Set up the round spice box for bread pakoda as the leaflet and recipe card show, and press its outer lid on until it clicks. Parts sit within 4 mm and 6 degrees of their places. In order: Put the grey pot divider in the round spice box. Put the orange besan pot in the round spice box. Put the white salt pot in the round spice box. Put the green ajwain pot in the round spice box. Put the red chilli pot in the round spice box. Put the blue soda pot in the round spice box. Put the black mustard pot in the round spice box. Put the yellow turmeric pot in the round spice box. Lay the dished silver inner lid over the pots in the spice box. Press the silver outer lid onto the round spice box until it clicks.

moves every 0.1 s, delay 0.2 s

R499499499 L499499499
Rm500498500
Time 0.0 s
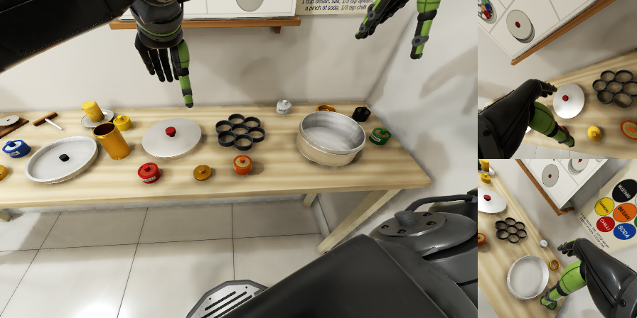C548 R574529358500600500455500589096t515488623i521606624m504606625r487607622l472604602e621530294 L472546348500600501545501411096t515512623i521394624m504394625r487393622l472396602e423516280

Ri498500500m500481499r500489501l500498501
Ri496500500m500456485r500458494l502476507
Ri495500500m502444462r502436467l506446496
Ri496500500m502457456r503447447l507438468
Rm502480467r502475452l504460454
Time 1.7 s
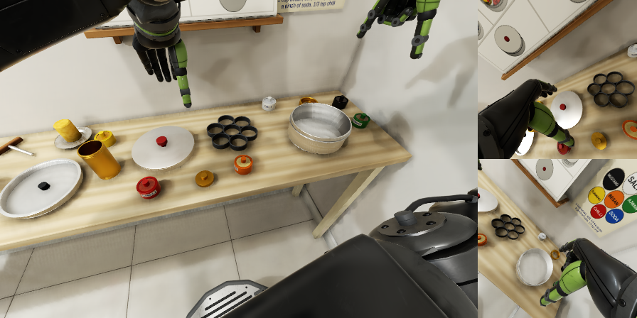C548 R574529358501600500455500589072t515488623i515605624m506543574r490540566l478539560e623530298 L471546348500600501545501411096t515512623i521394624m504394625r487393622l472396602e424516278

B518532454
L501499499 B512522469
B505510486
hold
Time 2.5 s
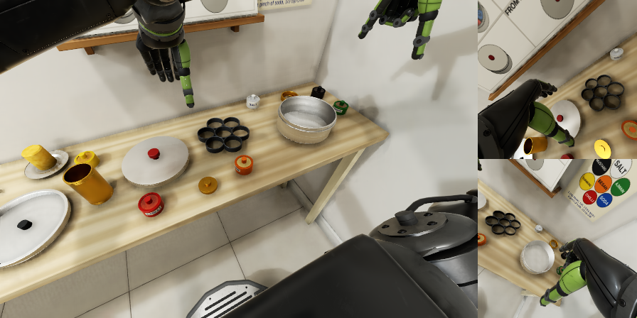C548 R574529358500600500455500589072t515488623i515605624m506543574r490540566l478539560e620531295 L472546348499600500545501411096t515512623i521394624m504394625r487393622l472396602e423516280

hold
hold
hold
hold
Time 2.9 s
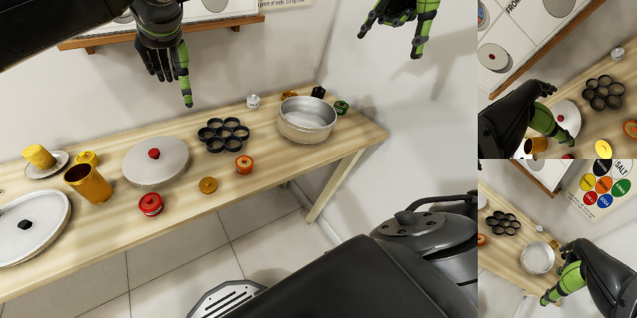C548 R574529358501600500455501589072t515488623i515605624m506543574r490540566l478539560e621530294 L472546348500600501545501411096t515512623i521394624m504394625r487393622l472396602e423516280

hold
R499499499
R500502499500501501500
R501506501499501501500
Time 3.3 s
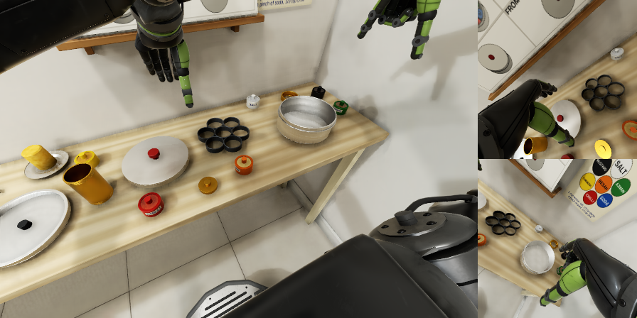C548 R574529358500600500455500589072t515488623i515605624m506543574r490540566l478539560e621530294 L472546348500600500545501411096t515512623i521394624m504394625r487393622l472396602e423516280

R501510502498502502500e501511503
R499513503498502503500e501515504
R497515504498502503500e500519507
R493517506498502503500e498521511
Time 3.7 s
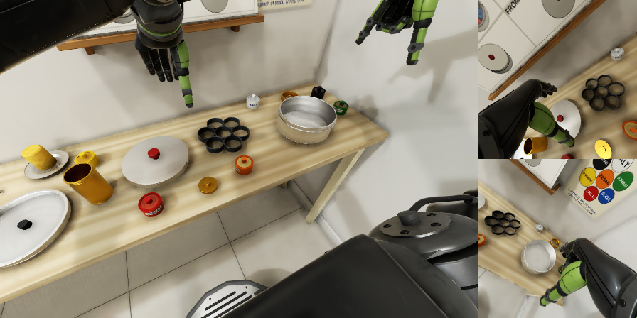C548 R574533359498600498457501590072t515488623i515605624m506543574r490540566l478539560e621534295 L472546348500600500545501411096t515512623i521394624m504394625r487393622l472396602e423516280

R488518507498501503500e496522514
R483518508498500503500e493521516
R478516508e490519520 Le501499500
R473512508499499501500e487517523
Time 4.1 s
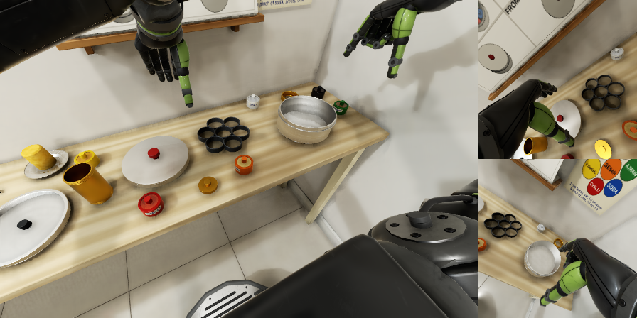C548 R571541362493600495458502591072t515488623i515605624m506543574r490540566l478539560e620542300 L472546348500600500545501411096t515512623i521394624m504394625r487393622l472396602e423516280

R467508507500497500500e484512525 Le501498500
R465505506501497499500e484506523 Le503499500
R466501504502497498500e484504522
R468498502503496497500e484499520
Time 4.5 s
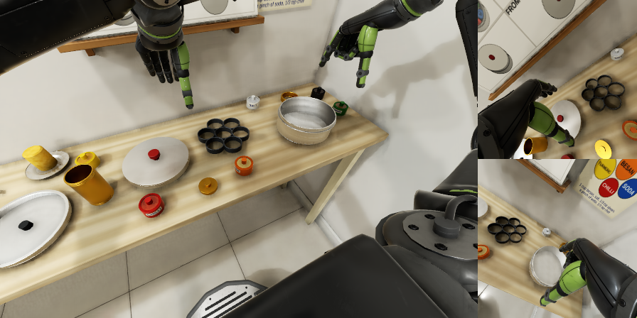C548 R557547366493600494455502589072t515488623i515605624m506543574r490540566l478539560e613550311 L472547348500600500545500411096t515512623i521394624m504394625r487393622l472396602e423516280

R470496501503497497500e486496517
R474495500503498497500e488495514
R479495499503498497500e490495511
R484495498503498498500e493496508
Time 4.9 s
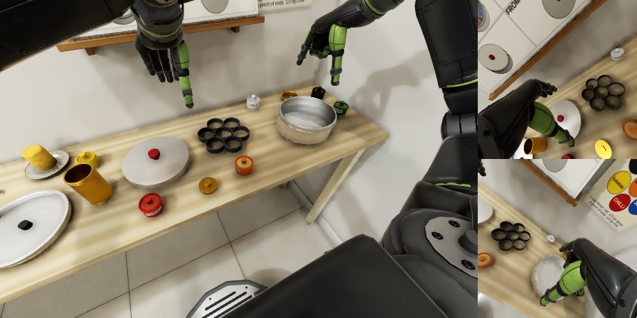C548 R544546367497600497451501587072t515488623i515605624m506543574r490540566l478539560e606549320 L472547348500600500545501411096t515512623i521394624m504394625r487393622l472396602e423515280

R489496498e496497504 Le501500500
R495497498501499499500
hold
hold
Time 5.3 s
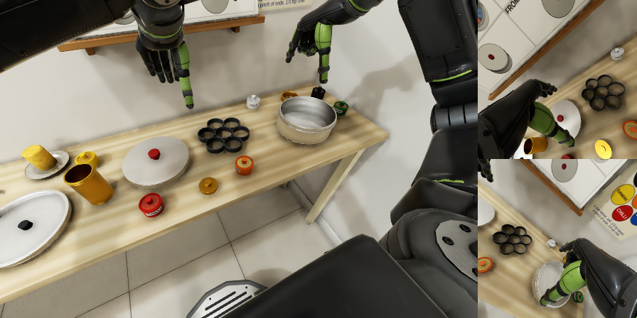C548 R540545367499600500450500586072t515488623i515605624m506543574r490540566l478539560e604547322 L472547348500600500545501411096t515512623i521394624m504394625r487393622l472396602e423515280

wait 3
R499497498
hold
R499498498
hold
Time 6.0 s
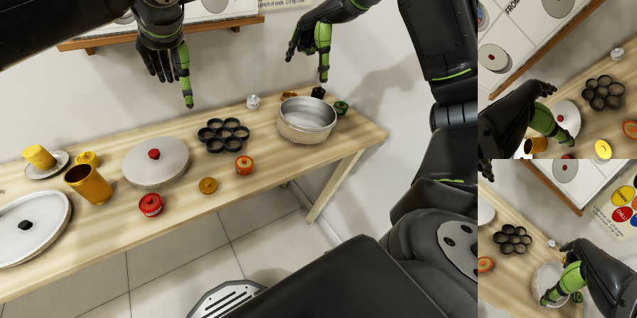C548 R540545367500600500449500586072t515488623i515605624m506543574r490540566l478539560e603547322 L472547348500600500545501411096t515512623i521394624m504394625r487393622l472396602e423515280

hold
R492506500t500505501i500493501 L491500492
R483514503 L481501484500499500500
R473523505t500505501 L470503477500497500500
R468528506501499500500t500505501i500496501l501500499 L463503472500497500500
R465532507501498501500t500503500i500500501 L459504469500496500500
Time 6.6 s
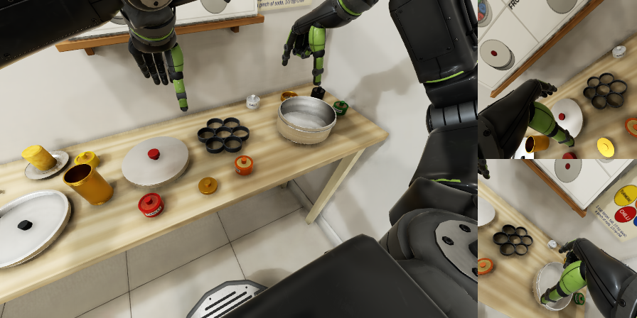C548 R535549368500600500449500586064t515492624i515599625m506543574r490540566l478539560e600549324 L467547344499600501546501411096t515512623i521394624m504394625r487393622l472396602e415516276

R464534508501498501500 L458504467500495500500
R463535508 L458504466500495500500
R463535508501498500500 L457504466499494500500e467498463
R463535509e480514511 L457504467499493500500e470495460
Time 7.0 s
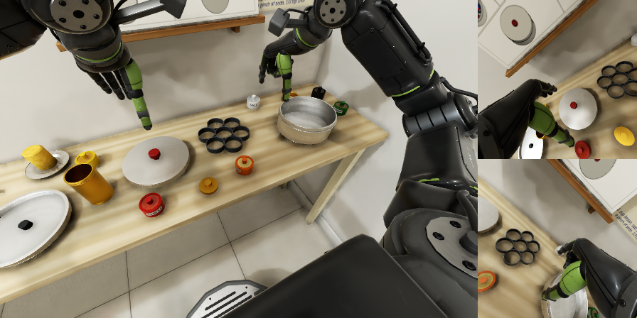C548 R520563371499600501447499585060t515496624i515599626m506543574r490540566l479539559e594555329 L450549331499600502552502415096t515512623i521394624m504394625r487393622l472396602e399520265

R463535509501498501500 L458504467500493501500e472502461
R463534508501498501500 L458504467500493501500e473509462
R463535508501498501500 L457504467500493500500e475512460
R466531507 L457504467500493500500e477512457
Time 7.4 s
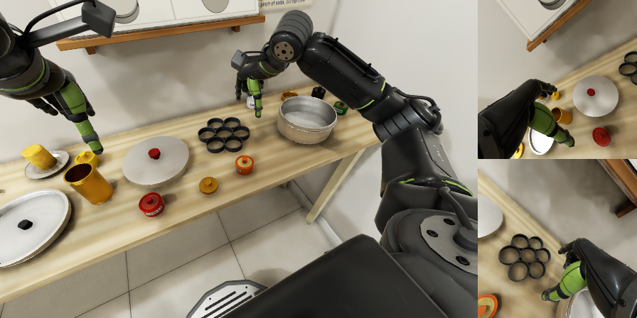C548 R504579375499600501445498583060t515496624i515598626m506543574r490540566l479539559e584562333 L432551317499600502560502420096t515512623i521394624m504394625r487393622l472396602e387520247

R471527506501499500500 L457505467500493500500
R479519505 L458504467500493501500
R486513503 L458504467500493501500
R493506501 L459504467500493501500
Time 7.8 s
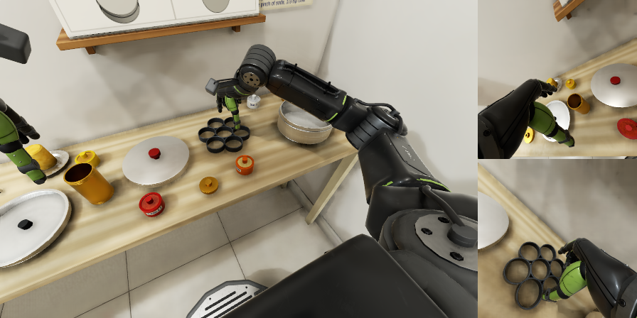C548 R491592378499600502443498582060t515496624i515598626m506543574r490540566l479539559e575567336 L414554303499600503568503427096t515512623i521394624m504394625r487393622l472396602e378526228

L459504468500494500500
L458504468500494500500
L458504468500494501500
L458504468500495501500
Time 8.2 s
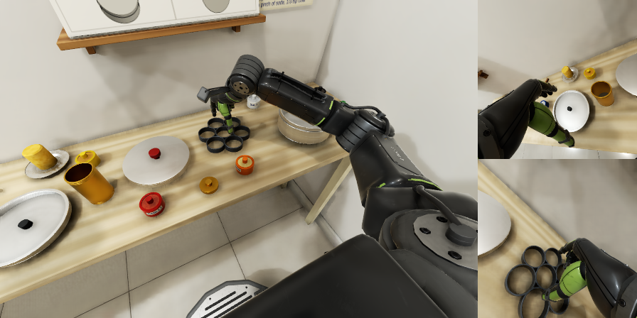C548 R488594379498600502443497582060t515496624i515598626m506543574r490540566l479539559e574568336 L398556291498600503574503433096t515512623i521394624m504394625r487393622l472396602e375532213

L459504469500495500500
L463503472501496500500
L468502475501497501500
L476502481500498501500
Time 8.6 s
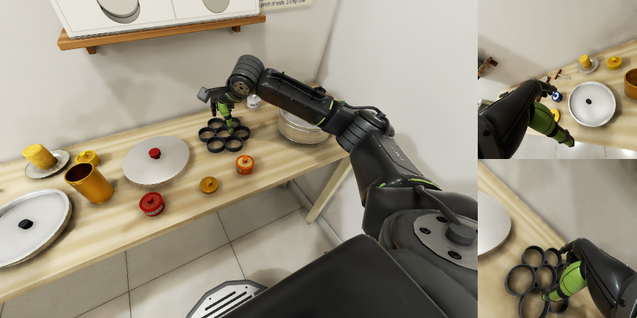C548 R488594379498600502443497582060t515496624i515598626m506543574r490540566l479539559e574568336 L377558275497600502580503440096t515512623i521394624m504394625r487393622l472396602e378542190

L484501487
L492500493
hold
hold
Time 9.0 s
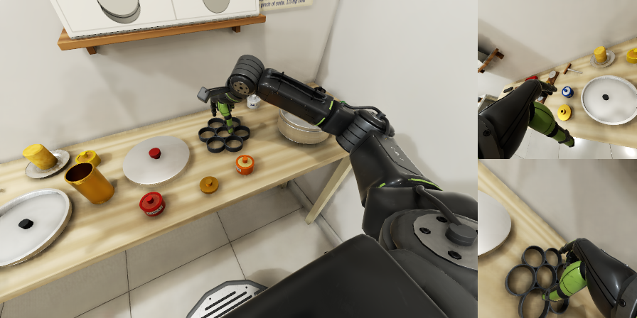C548 R488594379498600502443497582060t515496624i515598626m506543574r490540566l479539559e574568337 L368559268497600502581504442096t515512623i521394624m504394625r487393622l472396602e380545183

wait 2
L502498500
R502499500 L502497499
L502497499
R502500500
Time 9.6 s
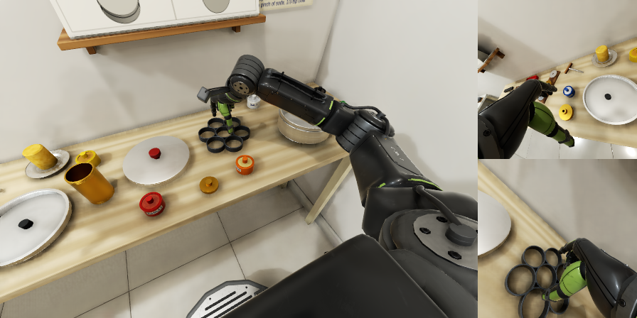C548 R488594379498600502443497582060t515496624i515598626m506543574r490540566l479539559e574568336 L368559268497600502581504442096t515512623i521394624m504394625r487393622l472396602e380545183

hold
hold
hold
R502501499
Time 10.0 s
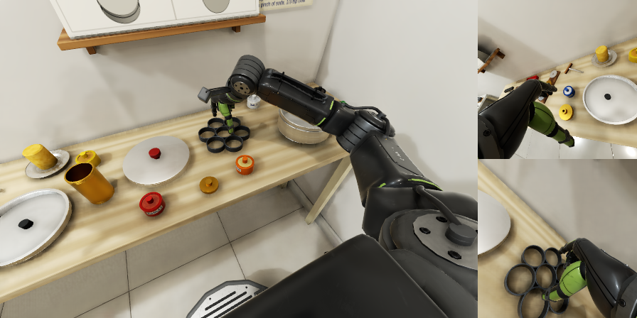C548 R489595379498600502443497582060t515496624i515598626m506543574r490540566l479539559e574568336 L368559268497600502581504442096t515512623i521394624m504394625r487393622l472396602e380545183

R502503499
R503504498
R503504498500499500500
R502504498
R502504498
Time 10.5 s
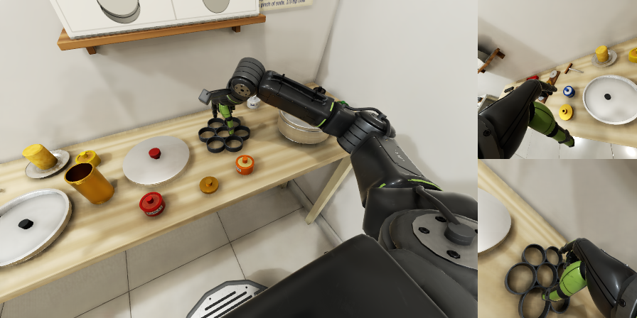C548 R489596379498600502443497582060t515496624i515598626m506543574r490540566l479539559e575569336 L368559268497600502581504442096t515512623i521394624m504394625r487393622l472396602e380545183

R503504498
R503504499
R502504499
R501504499
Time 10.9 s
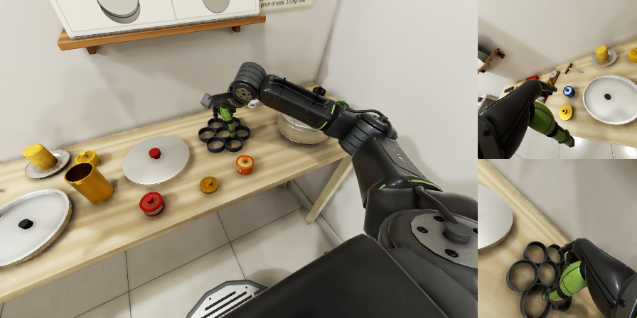C548 R490598378499600502442497582060t515496624i515598626m506543574r490540566l479539559e576570335 L368559268497600502581504442096t515512623i521394624m504394625r487393622l472396602e380545183

R501504499
R501505500
R501505500
R501505499
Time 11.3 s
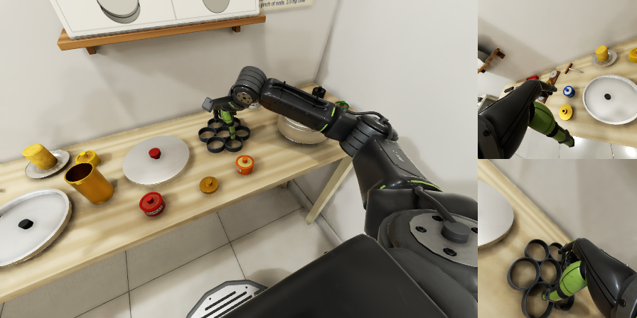C548 R490600378499600502442497582060t515496624i515598626m506543574r490540566l479539559e576571335 L368559268497600502581504442096t515512623i521394624m504394625r487393622l472396602e380545183

R501504499
R501504500
R501504500
R500505500
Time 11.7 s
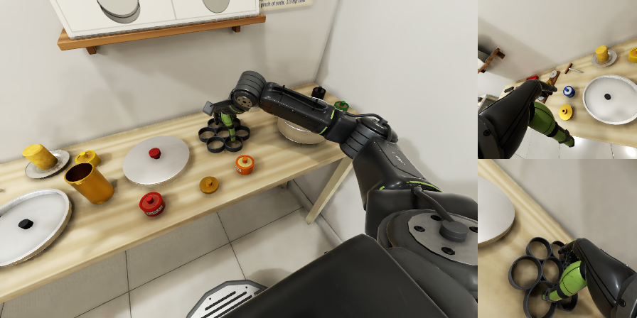C548 R490603378498600502442497582060t515496624i515598626m506543574r490540566l479539559e577572334 L368559268497600502581504442096t515512623i521394624m504394625r487393622l472396602e380545183

R500505499
R501504499
R501504499
R501499500
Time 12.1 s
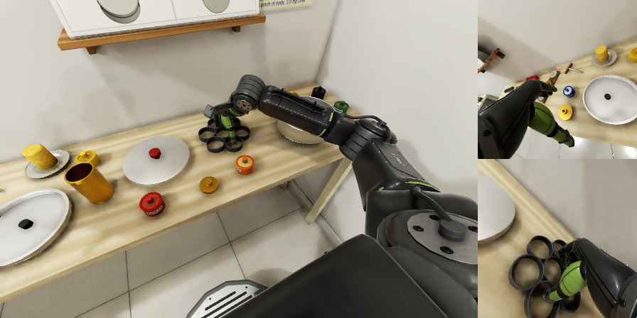C548 R490605378498600502442497582060t515496624i515598626m506543574r490540566l479539559e577573334 L368559268497600502581504442096t515512623i521394624m504394625r487393622l472396602e380545183

hold
hold
hold
hold
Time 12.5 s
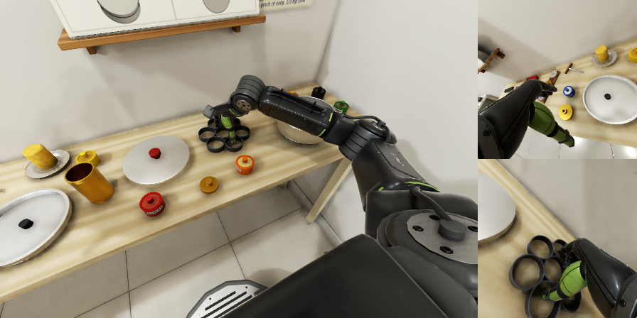C548 R490605378499600502442498582060t515496624i515598626m506543574r490540566l479539559e576573334 L368559268497600502581504442096t515512623i521394624m504394625r487393622l472396602e380545183

R501499499
R501498499
R502496499501499501500
R502494499
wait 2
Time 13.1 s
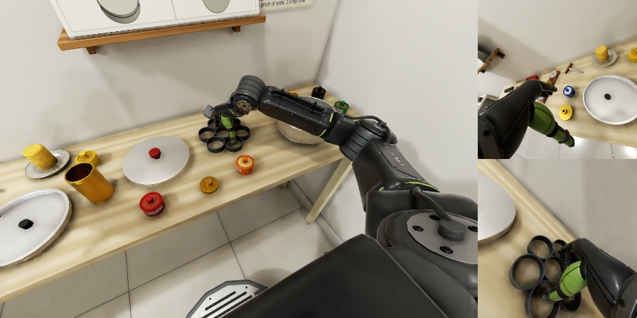C548 R490605378498600503442497581060t515496624i515598626m506543574r490540566l479539559e577573334 L368559268497600502581504442096t515512623i521394624m504394625r487393622l472396602e380545183

R501499500t500504500i500499499
Rt500507500i500496499
hold
Rt500506500i500495500
